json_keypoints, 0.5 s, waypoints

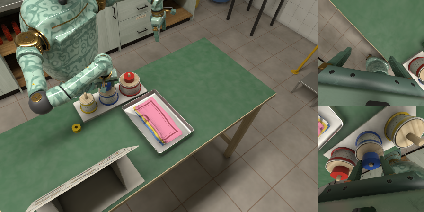R 393 -124 964, -22 21 -95, -70 -71 1, 50. L 450 330 1016, 18 3 -98, 17 -99 0, 110. Base. Camera 997 -743 1905, -26 54 -80, 87 49 5
{"right": {"points": [418.9, -148.4, 1078.1, 417.1, -98.8, 963.4, 368.4, -148.6, 963.8]}, "left": {"points": [429.0, 325.9, 1133.9, 460.9, 265.6, 1015.7, 439.4, 393.8, 1016.0]}, "base": [0.0, 0.0, 0.000]}

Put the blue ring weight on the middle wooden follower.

{"right": {"points": [418.9, -148.6, 1066.4, 413.6, -102.5, 951.8, 371.8, -145.2, 952.1]}, "left": {"points": [428.6, 325.8, 1134.1, 460.6, 265.5, 1015.9, 439.0, 393.7, 1016.2]}, "base": [0.0, -0.1, 0.000]}
